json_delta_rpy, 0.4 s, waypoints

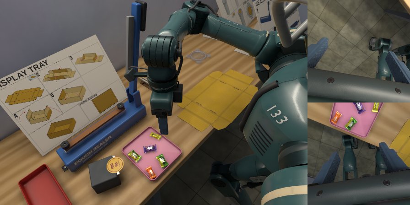R 359 31 206, -1 0 -100, 15 -99 0, 75. L 348 423 169, 0 0 -100, 0 -100 0, 110. Base. Camera 244 371 630, 28 -65 -71, -95 -30 -9

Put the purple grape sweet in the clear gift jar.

{"right": {"position": {"x": 72.2, "y": -8.9, "z": -133.6}, "rotation": {"roll": -0.1, "pitch": -0.4, "yaw": 16.8}, "grip": 0.36}, "left": {"position": {"x": 0.1, "y": 0.0, "z": -0.1}}}
